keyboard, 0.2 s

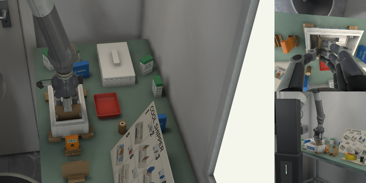R -214 1268 1244, -2 99 10, -19 -10 98, 0, tips 0 -12 175, 30 10 178, 0 10 178, -30 10 178. Base. Camera 1394, 3 69 72, 100 -4 0

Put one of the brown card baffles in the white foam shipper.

> f16 s1
